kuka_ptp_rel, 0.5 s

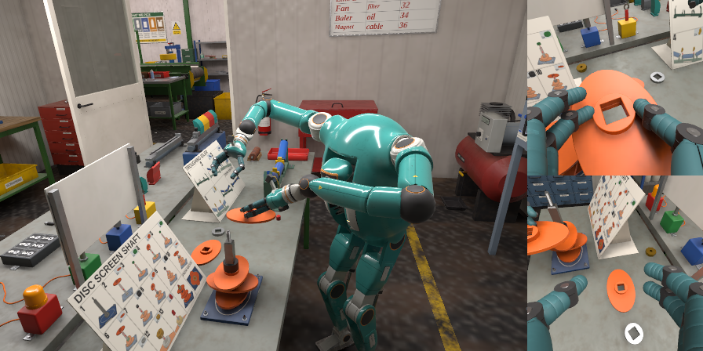R joints 71 93 -59 126 71 -32 116, 515 -215 1079, 68 47 -56, 61 -78 9, 61, tips 0 -39 146, 12 39 147, -12 39 147. L joints 78 64 -68 119 54 -31 117, 515 22 1030, 51 -70 -50, -84 -52 -15, 46, tips 0 29 147, 12 -39 147, -12 -30 148. Torso joints 477. Base. Camera 956 964 1580, -43 -82 -38, -88 47 -4

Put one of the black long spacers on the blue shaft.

R: PTP_REL {A1 -5.05, A2 21.79, A3 0.39, A4 3.98, A5 10.86, A6 5.70, A7 -0.05}
R: GRIP(61.7)
L: PTP_REL {A1 8.45, A2 5.24, A3 -3.12, A4 -9.66, A5 32.45, A6 4.08, A7 -28.15}
L: GRIP(31.6)
